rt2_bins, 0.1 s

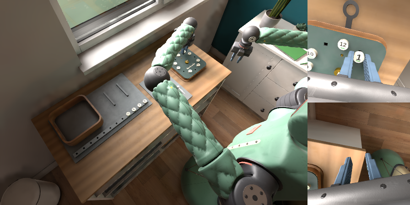R 455 -513 89, 0 0 -100, -94 -34 0, 30. L 764 -366 61, 0 0 -100, -8 -100 0, 23. Base. Camera 303 452 968, 32 -36 -88, -73 -69 1

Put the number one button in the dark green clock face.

0 128 128 128 128 128 128 185 128 128 128 128 128 128 255 128 128 128
